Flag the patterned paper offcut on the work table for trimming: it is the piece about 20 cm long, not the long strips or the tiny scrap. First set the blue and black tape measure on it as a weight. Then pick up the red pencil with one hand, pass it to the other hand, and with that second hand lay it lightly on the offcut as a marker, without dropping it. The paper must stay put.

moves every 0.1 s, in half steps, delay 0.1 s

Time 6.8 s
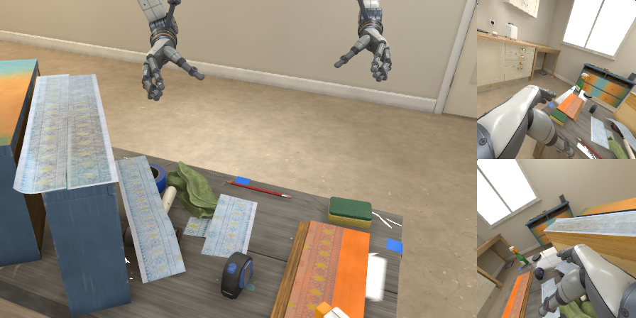C530 R471587476565545439432499427096t515488623i521606624m504606625r487607622l472604602e436508514 L578585507436555446444515581096t515512623i521394624m504394625r487393622l472396602e607544616

hold
Lm500502500
Li498500500m500519499r500511501l500502501
Li496500500m500544485r500542494l502524507
Li495500500m502555462r502563467l506554496
Lm502541456r503551448l507561468
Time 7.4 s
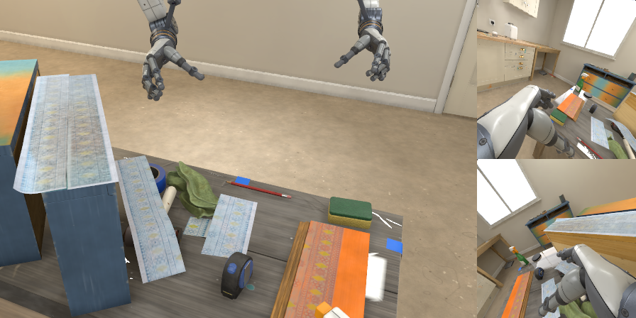C530 R471587476565545439432499427096t515488623i521606624m504606625r487607622l472604602e436508514 L578585507436555446444515581085t515512623i518395624m504428617r487423620l473411608e607544616

Li498500500m502517469r502523457l505538455
Ll501511465
Lm500501494l500500486
Rt500501500i500499500m500499500r500499500l500499500 Lt500499500i500501500m500500496r500499495l500499494
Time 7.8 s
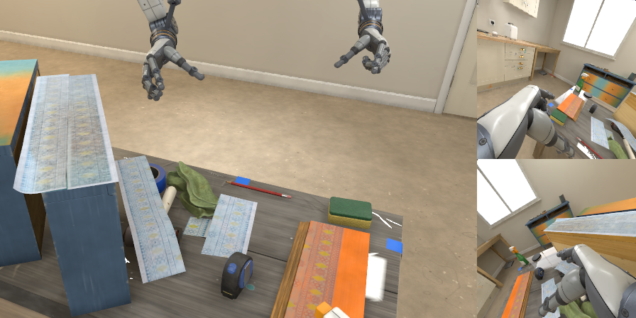C530 R471587476565545439432499427096t515488623i521606624m504606625r487607622l472604602e436508514 L578585507436555446444515581071t515512623i515395624m506456577r490461570l478462563e607544616

R505502495499498504500t500512501i500488501m500488500r500488500l500491505 L493500495502504498500t500488501i500511501
R512506486497492509500t500512501i500486501l500492504 L481500487503510493500t500486501i500512501
R525510467493484519500t500514501i500487501m500488500r500489500 L462500472504522487500t500487499i500515495
R537516449490474532500t500513500i500489500m500488500r500488500l501489503 L442500458507536482500t500489493i500514488
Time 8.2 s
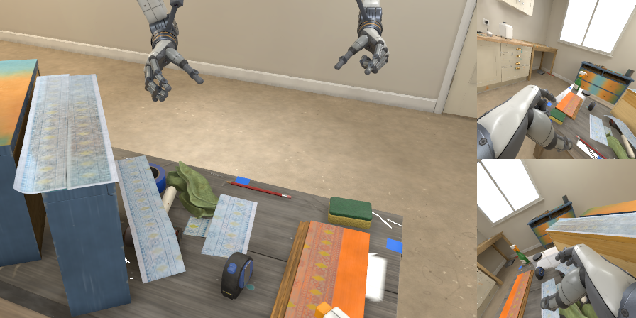C530 R474589472565548442437492423077t515501624i521591626m504594625r487595622l472594607e436509515 L574585504435559452452517586050t515498624i516409624m506456575r490460566l478461560e610547612

R547522437489468539500t500505500i500496500m500489500r500489500l500494502 L428500448512546476500t500487485i500513483e560532392
R554524429488464545500t500505500i500497500m500495500r500495500l500495501 L416502442513550471500t501489485i501510488e534540374
R556526427486462547500m500501500r500497500l499500499 L408502439513554469500t501489489i501510494e502546364
R559526424485460550500t500512500i500495500m500499500r500499500l499501499 L401500439513558469500t501490495i501510499e484540344
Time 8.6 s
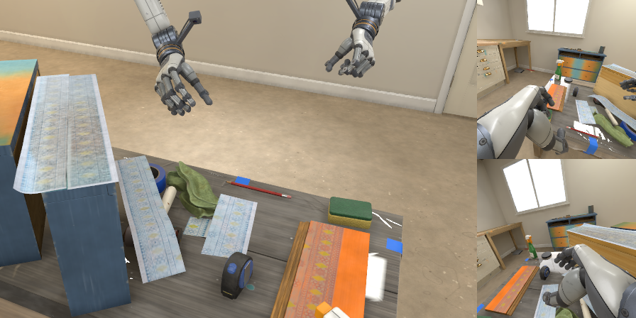C530 R484594460563562452461471412063t515508624i521586626m504585625r488585622l473584611e437513515 L559586495435573477483515597029t516485609i516424608m506456575r490460566l478461560e617553593

R559526422485460552500t500501500i500500499m500499500l499503498 L401498439513558471500i501505500e476520334
R556518417485458553500t501511499i500494499m500494499l499503498 L408498443513554471500t500497499i500503500
R553508409486458555500t500496500i500501500m500499500 L420498451510546474500
R540496405486460557500i500500501 L443500466507532482500
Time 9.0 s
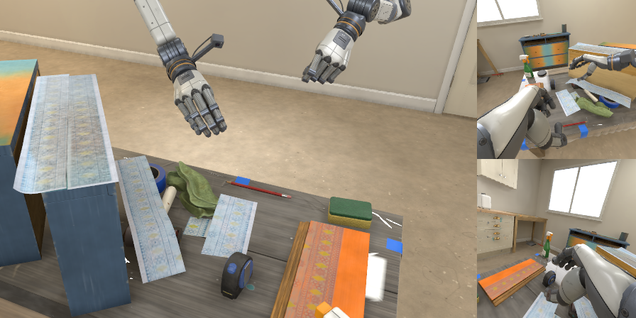C530 R497600440546581463510453412050t516517624i521581625m504582625r488584622l473582611e441524512 L538587482453587511529503596017t517477606i517431608m506456575r490460566l478461560e610557552

R529486411488464555500i500502500 L466500482504518491500t501497500i500501500e483482442
R517482428490472545500 L484500493501508496500t500499500i500503499m500500499r500500499l501500499e497488470
R510484445492480532500 Lt500501500i500501500r501500500
R508486452493482528500e517500470 Lt500499499i500503499r500500499
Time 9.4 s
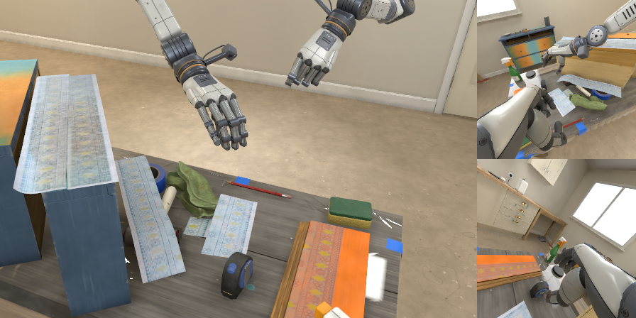C530 R501597424526590464544456422058t515511625i521583625m504584625r488584622l473582611e446527506 L534587480458589517537500593015t517475606i517433607m506456574r490460566l479461559e608554544

R510486453493482528500e519484458 L500498500t500498500i500499500m500500501r500500501
R510486453493482528500e521470447 Lt500497500i500503499m500500499r500500499
R508484452493484528500e523464445 Lt501499501i500499501m500500501r500500501
R505482450493484528500e527468448
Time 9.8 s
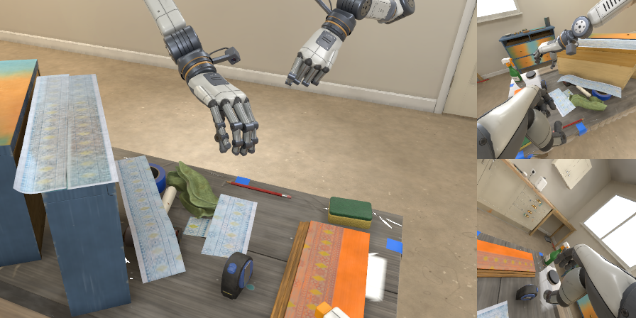C530 R502594414512592462563464431058t515511625i521583625m504584625r488584622l473582611e451522495 L534587480458589517537500593013t517473606i517434607m506457573r490460566l479461559e608554544

R507484450493482530500 Lm500500501
R510482441492478536500e538496461 Li500499500
R512480433491474540500e546508463
R508484444492480534500
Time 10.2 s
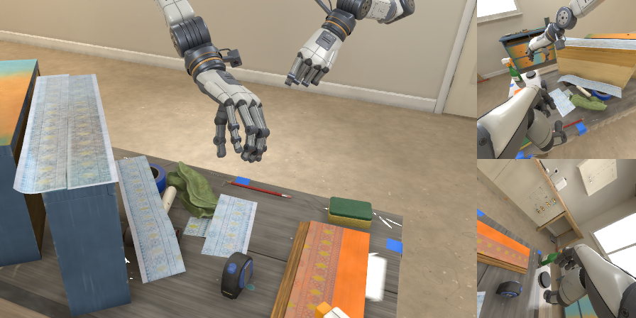C530 R503591403497591459578476442058t515511625i521583625m504584625r488584622l473582611e456520488 L534587480458589517537500593013t518473607i517432608m506457574r490460567l479461559e608554544

R507490462494486521500
R503494481496492511500
hold
hold
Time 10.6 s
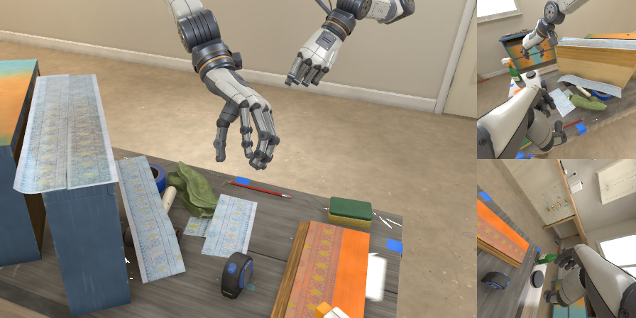C530 R504589396488588454586486451058t515511625i521583625m504584625r488584622l473582611e463521483 L534587480458589517537500593014t518473607i517432608m506457574r490460567l479461559e608554544

hold
hold
R500506500 L500506500
R500516500e500516500 L500516500e500514500
R500528500e500528500 L500528500e500530498
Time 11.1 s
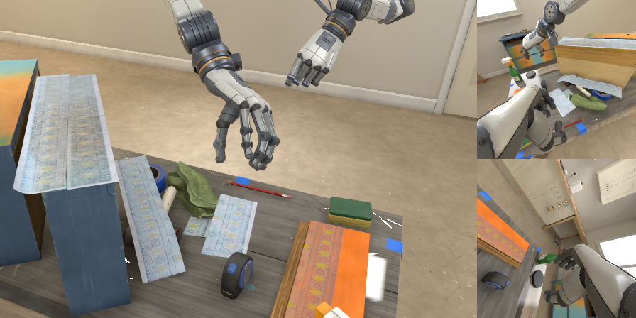C530 R504589396488588454586486451058t515511625i521583625m504584625r488584622l473582611e463521483 L534588480458589517537500593014t518473607i517432608m506457574r490460567l479461559e608554545

R500540500e500538500 L500538500e500540500
R500548500e502546500 L500546500e498542500
R500550500e504548501 L500550500e498542502
R500544500e502544500 L500546500e498540500
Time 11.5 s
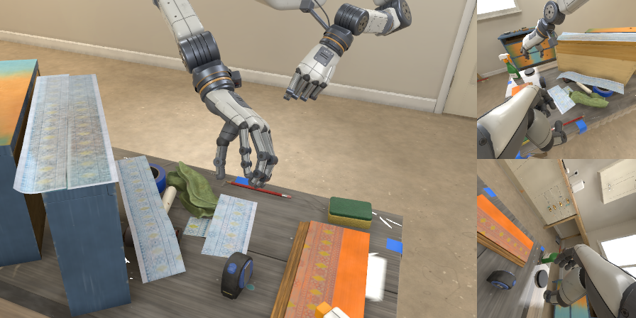C530 R504600396488588454586486451058t515511625i521583625m504584625r488584622l473582611e464532483 L534599480458589517537500593014t518473607i517432608m506457574r490460567l479461559e608564545

R500540500e500540500 L500540500e500540500
R500540500e500540500 L500540500e500542500
R500538498e500540500 L500538500e500540498
R500538500e500540500 L500538500e500540500
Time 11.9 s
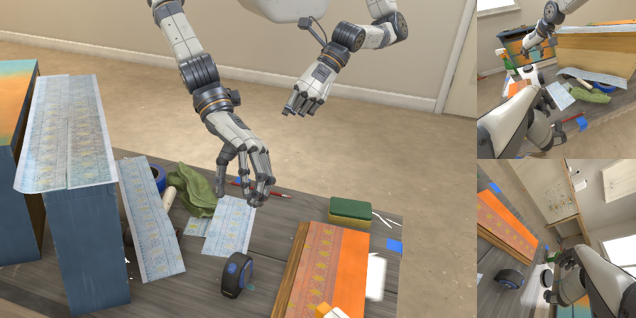C530 R504609396488588454586486451058t515511625i521583625m504584625r488584622l473582611e464541483 L534608480458589517537500593014t518473607i517432608m506457574r490460567l479461559e608573545

R500540500e500540500 L500540500e500540500
R500542500e500540500 L500542500e500540500
R500540500e500540500 L500540500e500540500
R500538500e500538500 L500538498e500540498
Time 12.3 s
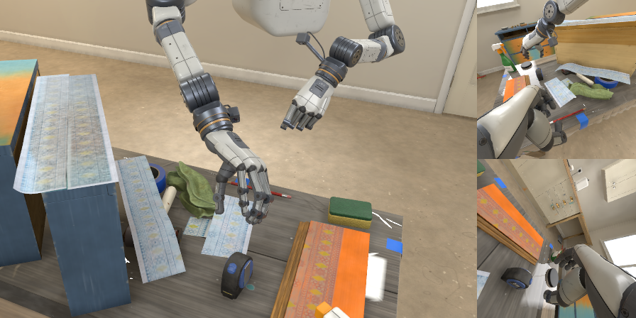C530 R504618396488588454586486451058t515511625i521583625m504584625r488584622l473582611e464550483 L534616480458589517537500593014t518473607i517432608m506457574r490460567l479461559e608582545

R500538500e500540500 L500538500e500540498
R500538500e500538500 L500538500e500540500
R500540500e500540500 L500540500e500540500
R500536500e498538500 L500536500e502540498
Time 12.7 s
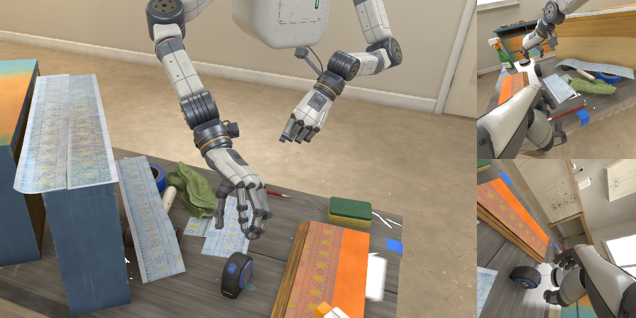C530 R504626396488588454586486451058t515511625i521583625m504584625r488584622l473582611e464558483 L534625480458589517537500593014t518473607i517432608m506457574r490460567l479461559e608591545

R500526500e494530499 L500524500e503536495
R500512500e496516499 L500512500e502522498
hold
hold
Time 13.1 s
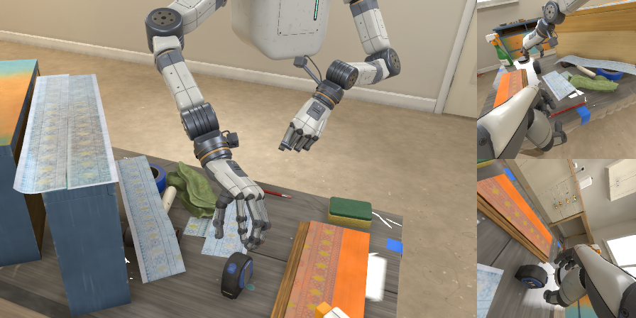C530 R504630396488588454586486451058t515511625i521583625m504584625r488584622l473582611e463562483 L534628480458589517537500593014t518473607i517432608m506457574r490460567l479461559e608595544

hold
hold
R502508502t500501500i500499500m500499500r500499500l499506498
R505516505l499503498
R507528505r500499500l499502498
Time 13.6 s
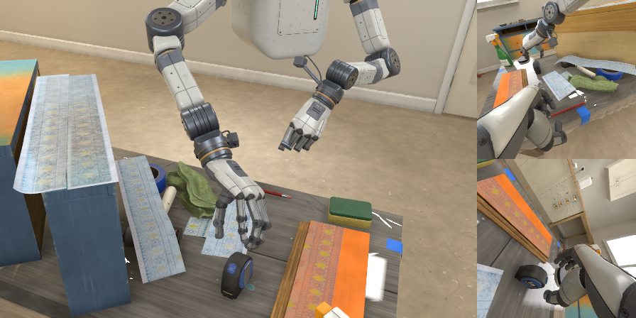C530 R505631396488588454586486451057t515511625i521583625m504583625r488584622l473583611e464563483 L534628480458589517537500593014t518473607i517432608m506457574r490460567l479461559e608595544

R507538503500498502500l500500499
R505542495l499502499
R499540486l500501499
R495538483
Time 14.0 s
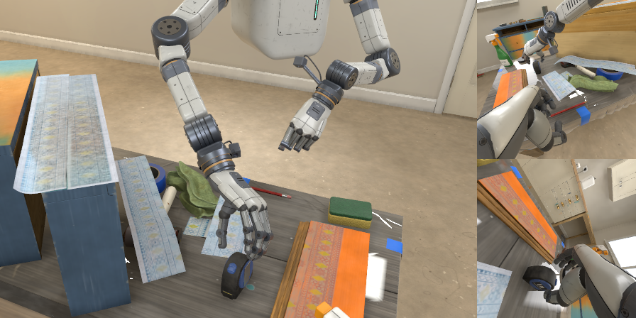C530 R506637396488588454587487452056t515511625i521582625m504583625r488583622l473584610e467568483 L534628480458589517537500593014t518473607i517432608m506457574r490460567l479461559e608595544

R495534485
R496526489
R499518492
R499510496
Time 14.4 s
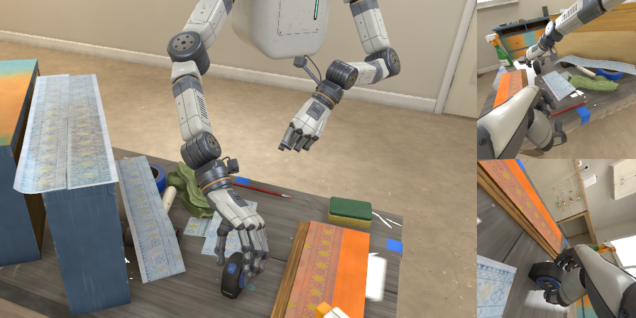C530 R505645393489588455587486452056t515511625i521582625m504583625r488583622l473584609e478575482 L534628480458589517537500593014t518473607i517432608m506457574r490460567l479461559e608595544

hold
hold
Rt500505500i500494500m500494500r500494500l500494500
Rt500511500i500488500m500488500r500488500l500488500
Rt500512500i500488500m500488500r500488500l500488500
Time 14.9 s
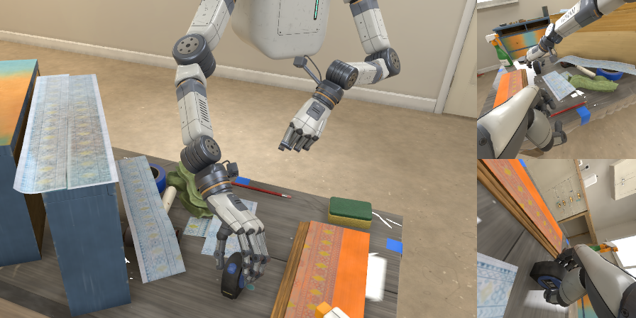C530 R505646393488588454587486452054t515512625i521581625m504581625r488582622l473583609e479575482 L534628480458589517537500593014t518473607i517432608m506457574r490460567l479461559e608595544

Rt500511500i500488500m500488500r500488500l500489500
Rt500509500i500496500m500495500r500494500l500495500
Rt500499499i500496500r500501500l500497500
Rt501512496i500495498m500497498r500497499l500497500
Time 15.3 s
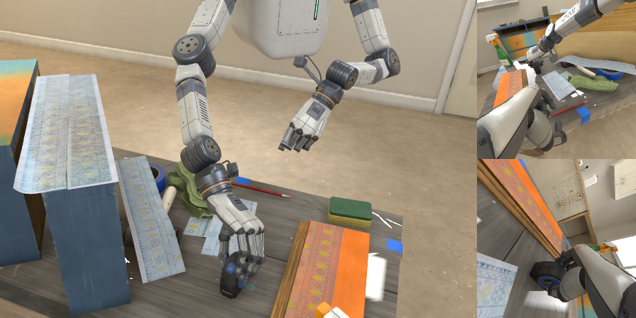C530 R505646393488588454587486452030t515524625i521568625m504568626r487569622l473568609e479575482 L534628480458589517537500593014t518473607i517432608m506457574r490460567l479461559e608595544

Rt502525492i500488497m500493497r500495499
Rt503535487i499484495m500490497r500495498
Rt503534487i499483495m500490497r501495499
R500498500t502534486i499481493m501489496l500498500
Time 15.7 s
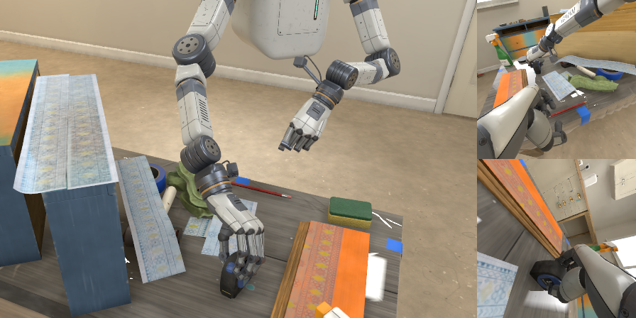C530 R505646393488588454587487452026t516526624i521568625m504568625r487568622l473566609e479575482 L534628480458589517537500593014t518473607i517432608m506457574r490460567l479461559e608595544

R500490500t502532488i500481494
R500480500t501530489i500482494
R500464500t500528490i500483495m500491497
R499454506500496498500t499525492i499486496r500496499
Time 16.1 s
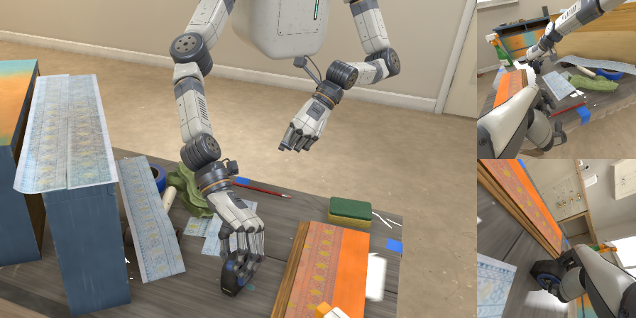C530 R505643393488588454587487452026t517526624i521567625m504567625r488568622l473564609e475573483 L534628480458589517537500593014t518473607i517432608m506457574r490460567l479461559e608595544

R492452526500490498500t499522493i499487497m500493498r500497499
R488460545500486500500t498521494i499488497
R480476571500480500500t498519494i500489497m501494498
R477490585500474500500t498518495i500490497r500498499e427476546
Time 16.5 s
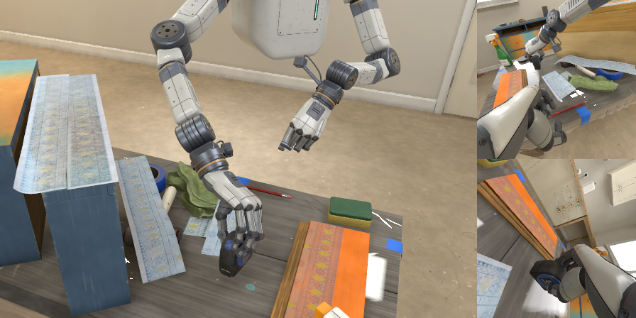C530 R503634400492588453590486459027t516525624i521567625m504567625r488567622l472564609e460567488 L534628480458589517537500593014t518473607i517432608m506457574r490460567l479461559e608595544

R477498587500472500500t498517495m500495498e438480548
R478504583500472500500t498520494i499489497m500494498e451486545
R483512566500478500500t499522493
R487518543500486500500t499524493i499488497m500493498
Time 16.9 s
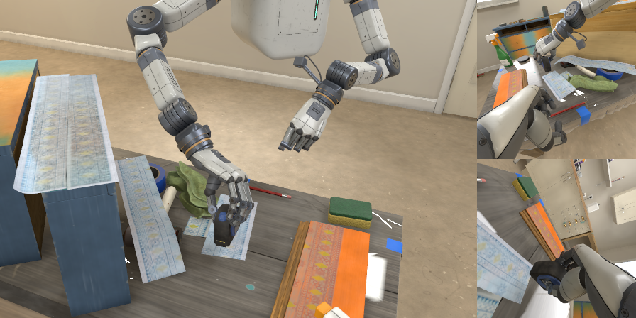C530 R499634416501588453596486476027t516525624i521567625m504567625r487568621l473564609e450564496 L534628480458589517537500593014t518473607i517432608m506457574r490460567l479461559e608595544

R494520521502492500500t499525492i500487496
R497516509
Rt499524492
hold
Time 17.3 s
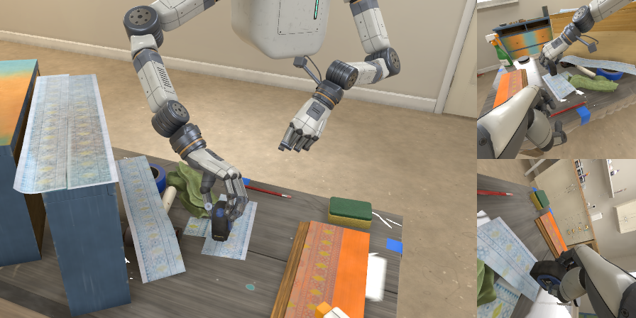C530 R497638423504588453598486483027t516525624i521567625m504567625r487568621l473564609e449565499 L534628480458589517537500593014t518473607i517432608m506457574r490460567l479461559e608595544

hold
R500504500500502500500t499523493i499488497
R500510502500504500500
R500518502500504500500
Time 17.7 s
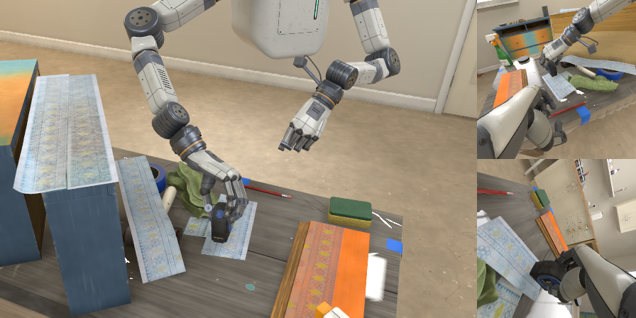C530 R498639423504588454597486482027t515525624i521567625m504567625r487568621l473564609e449566499 L534628480458589517537500593014t518473607i517432608m506457574r490460567l479461559e608595544

R500522502500504500500
R500524502t499521494i500489497r500498500
R500520500
R500512500t499520494m501494498
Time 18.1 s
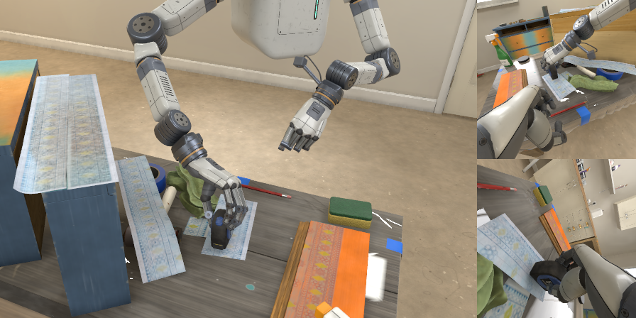C530 R498644423503588454597486479027t515525624i521567625m504567625r487568622l473564609e450569500 L534628480458589517537500593014t518473607i517432608m506457574r490460567l479461559e608595544

R500508500t499515496i500492497m501495498
Rt500505499i500497499m500498499r500499500
Rt500499500i500501500m499501500r500501500l500501500
Rt500497500i500503500m499503500r500503500l500504500
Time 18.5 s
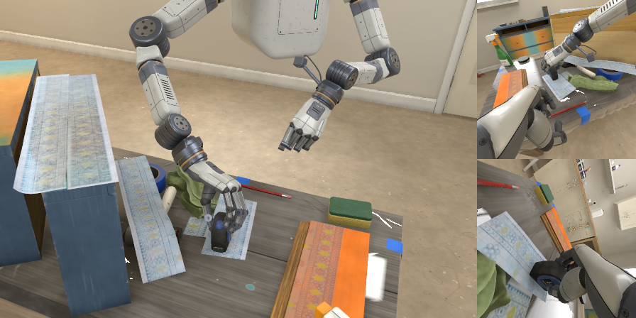C530 R498646423503588453597486479029t515524624i521567625m504568625r487569622l473564609e451571500 L534628480458589517537500593014t518473607i517432608m506457574r490460567l479461559e608595544

Rt500496500i500505500m500505500r500505500l500506500
Rt500487500i500515500m500512500r500512500l499516501
Rt500490500i500513500m500511500l500516500
Ri500507500m500507500
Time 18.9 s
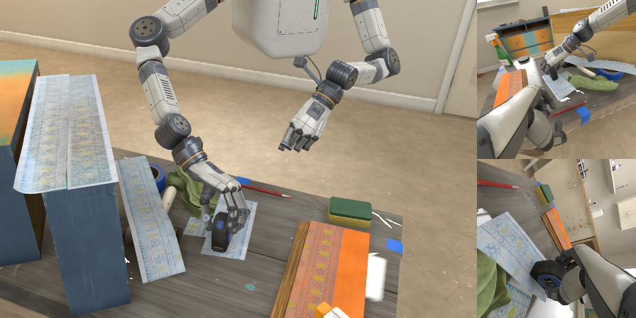C530 R497646423503588453597486479047t515516624i521578626m504577626r487578622l472576610e451571500 L534628480458589517537500593014t518473607i517432608m506457574r490460567l479461559e608595544

hold
hold
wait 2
R500492500
R500480502 L500502498
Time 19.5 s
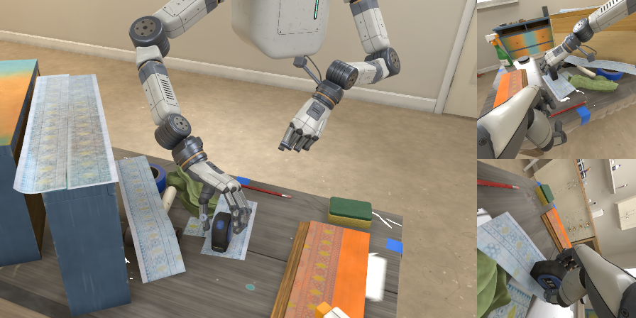C530 R498645423503588453597486479055t515512624i521581625m504581626r487582622l472583609e451570500 L534628480458589517537500593014t518473607i517432608m506457574r490460567l479461559e608595544

R498464502 L498508490
R501452504 L494514479
R503440506496492503500 L489528461500498500500
R505432507493480507500 L485542450500496500500
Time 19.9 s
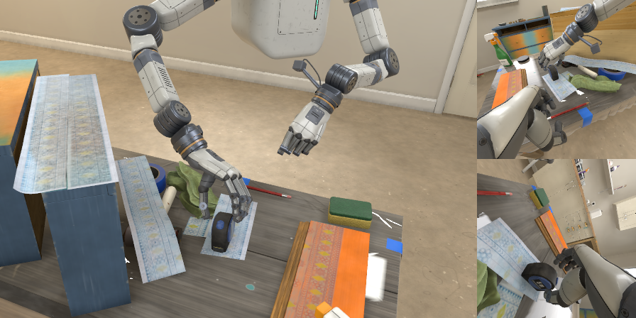C530 R498635424503588452597487482055t515512624i521581625m504581626r487582622l472583609e447562500 L533632475458589517537500593014t518473607i517432608m506457574r490460567l479461559e605595541

R509436506488466512500e485458497 L483550452
R515440505482454515500e493470493 L482556458500496500500
R515450505482448515500 L486552476
R513458504482450515500 L488544492
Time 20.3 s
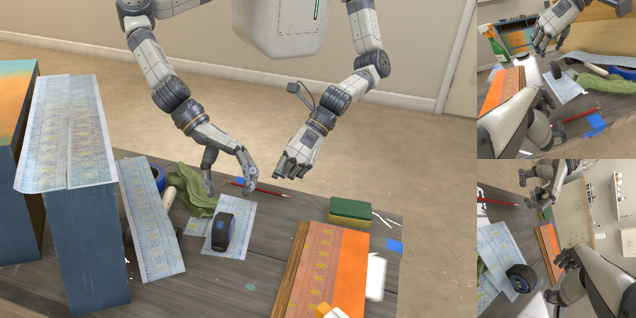C530 R500623425509584446600495508055t515512624i521581625m504581626r487582622l472583609e444556500 L529642467457589516535499594014t518473607i517432608m506457574r490460567l479461559e598594537

R511470502486462513500 L492532501
R508482501491478508500 L496520503
R504492499496490503500 L498510500
hold
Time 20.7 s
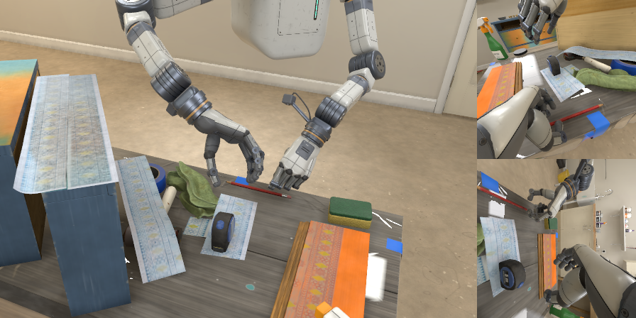C530 R502617425516579441594505533055t515512624i521581625m504581626r487582622l472583609e445555499 L528648467457589516534500594014t518473607i517432608m506457574r490460567l479461559e595595537

R500500500
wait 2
Rt500498501i499504501m500495498r500499499
Rt500491501i497512501m501479488r501485495l501494500
Rt500482500i495516500m502466469r502465478l504473494
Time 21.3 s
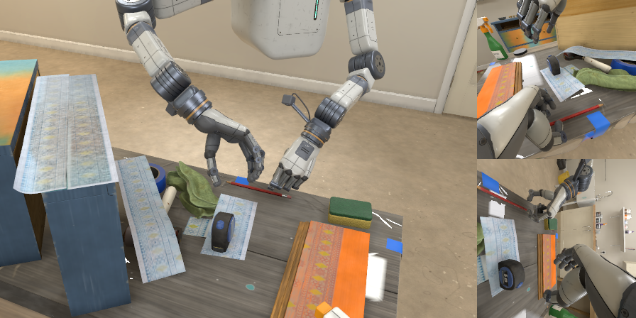C530 R503617425516579441594505533056t515510625i521584626m504578624r487581621l472583609e445555499 L528648467457589516534500594014t518473607i517432608m506457574r490460567l479461559e595595537

Rt500480498i495519497m502470460r502463459l506458474
Rt500485497m502485464r501476452l505465456
Rt500493498r501492472l502484459
Rr501499490l500498478
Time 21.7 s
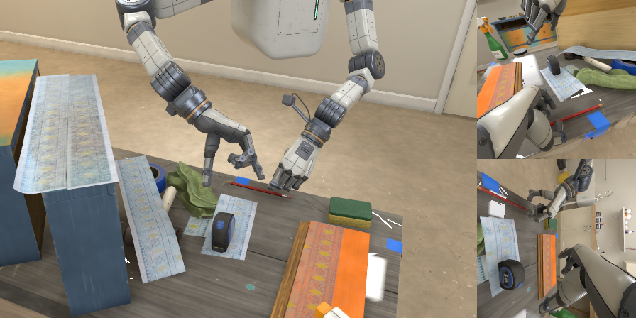C530 R502617425516579441594505533071t515489623i515605624m506544577r490540571l479538568e445555499 L528648467457589516534500594014t518473607i517432608m506457574r490460567l479461559e595595537

Rt500499500m500500497r500500498l500501493
Rr500500498l500501498
Rr500500498
Rr500500498
Rr500500498l501500499
hold
Rr500501499
hold
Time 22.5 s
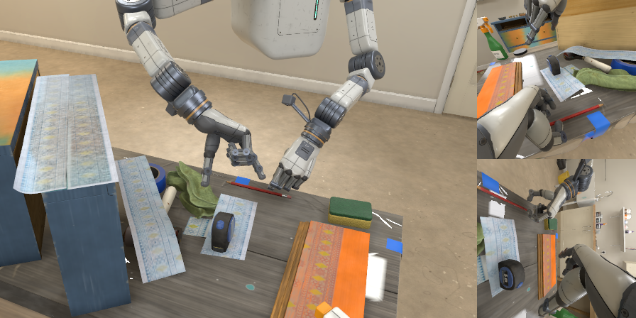C530 R503617425516579441594505533072t515488623i515606624m506544574r490540567l479539559e445555499 L528648467457589516534500594014t518473607i517432608m506457574r490460567l479461559e595595537

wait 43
Rt500511502i500490502 L500506500
Rt500516501i500482498 L498512500
Rt500515498i500484496 L496520501
Rt500511493i500486487 L496526501e495496495
Rt501511486i501488485 L498526500e498494490
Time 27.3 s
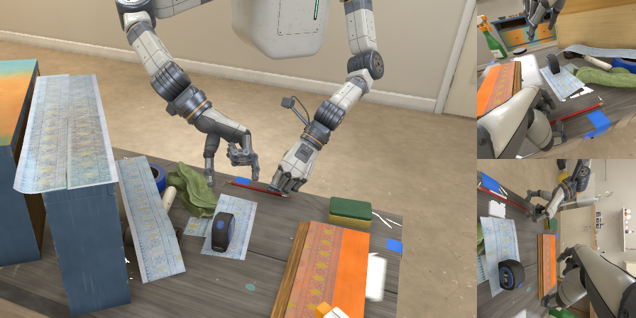C530 R503617425516579441594505533048t515503624i515588622m506544574r490540567l479539559e445555499 L528650467457589516534500594014t518473607i517432608m506457574r490460567l479461559e593595537

Rt501510485i501489488 L500522498e498494490
Rt501511489i501490495 L498518500e499496492
Rt501512495 L498516500e499494494
Rt501510498i501495500 L500512500e501494494
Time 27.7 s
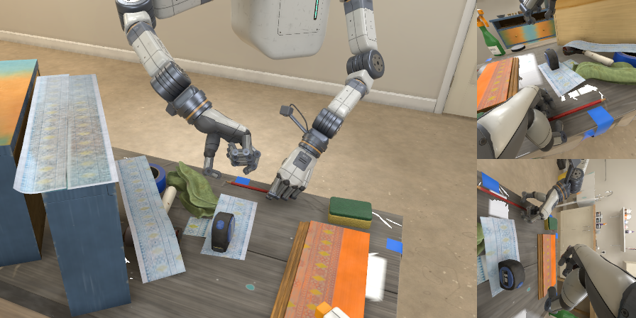C530 R503617425516579441594505533025t516518607i517572608m506544574r490540567l479539559e445555499 L527656467457589516534500594014t518473607i517432608m506457574r490460567l479461559e593594534

Rt500503499i500497500 L500508500e503494493
Ri500498500 Lt499500500
Rt500499500
Rt500501500 Lt499501500
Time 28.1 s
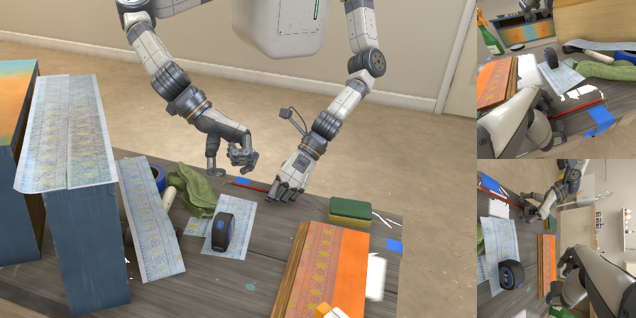C530 R502617425516579441594505533018t517523606i517568608m506544574r490540567l479539559e445555499 L527657466457589516534500594013t518473606i517432608m506457574r490460567l479461559e593593533

Rt500502500i500496499m500500499r500500499 L502504502
Ri500499500m499500500 Lt499495500i500505500
Rt501504499i501496499m500500499l500500499 Lt499496500
Rt501501500i500502500m500500501l500500501 Li500505500
Rl500500501 Lt500498500i501505500
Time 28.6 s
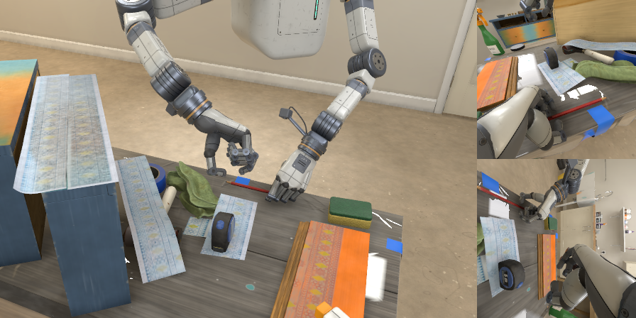C530 R503617425516579441594505533014t517526606i518566607m506543574r490540566l479539559e445555499 L527657466457589515534500594009t518471606i518436608m506457574r490460567l479461559e593593533

Rt500499501 Li501505500
Lt500498500i501505500
Lt499497500i500505500
Lt499496500i500505500
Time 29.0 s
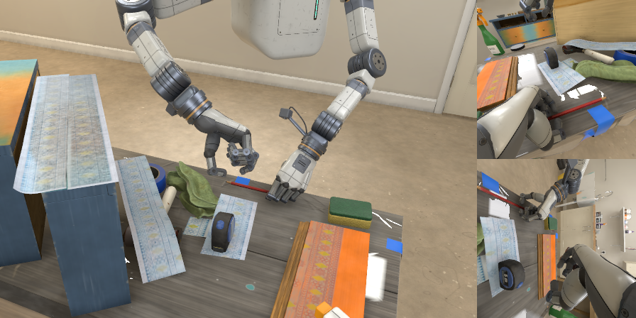C530 R503617425516579441594505533015t518526607i517568607m506543575r490540566l479539560e445555499 L527657466457589515534500594004t518468606i519442608m506457574r490460567l479461559e593593533

Li500505501
Lt500496500i501505500
Lt500497501
Lt500501500i500501499
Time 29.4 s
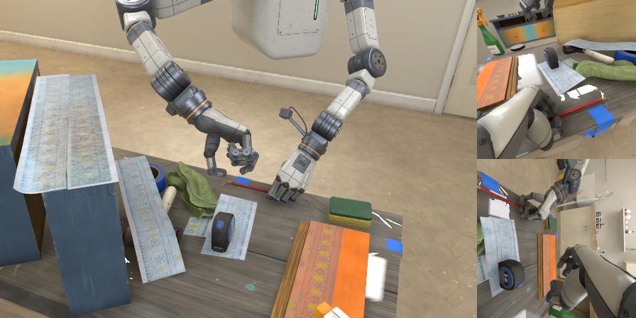C530 R502617425516579441594505533015t518526607i517568607m506543575r490540566l479539560e445555499 L527657466457589515534500594000t518465606i519447608m506457574r490460567l479461559e593593533

Lt500499499i500503498m500500499r500500498l500500499
Lt500498498m500500497r500500497l500500497
Lt500497499i501504499r500500497
Lt500496499m500500497r500500497l501500497
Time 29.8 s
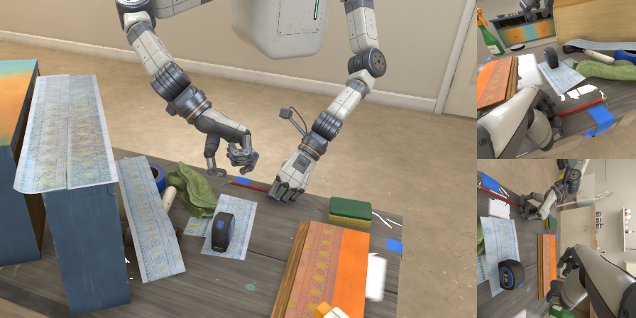C530 R502617425516579441594505533015t518526607i517568607m506543575r490540566l479539560e445555499 L527657466457589515534500594000t518465606i519448607m506457572r490460564l479461557e593593533

Lm500500497r500500497e503496495
L500500502m500500497r500500497l501499498
L500498502
L500490500t500497498i500503498m500500497r500499497l500499498e511494496
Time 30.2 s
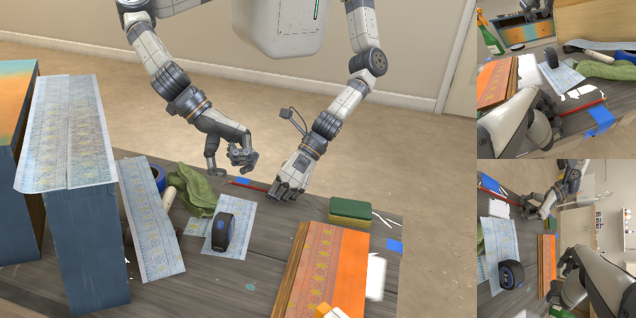C530 R502617425516579441594505533015t518526607i517568607m506543575r490540566l479539560e445555499 L527657466457589516534500594000t518465606i520448608m506457569r490460561l479461555e594592533

L500480500t500498499i500502499r500499498
L502466498r499499499
L504456497m500500501r499499501l500500501
L504450497
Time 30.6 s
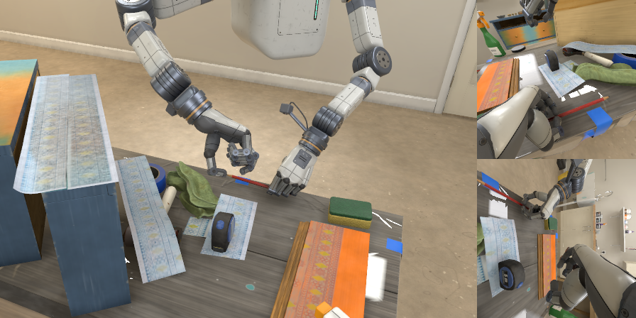C530 R503617425516579441594505533015t518526607i517568607m506543575r490540566l479539560e445555499 L528651466457589516534500594000t517465606i519448608m506456566r490459559l479460553e598591532

L506452499
L504462499
L502474500
hold
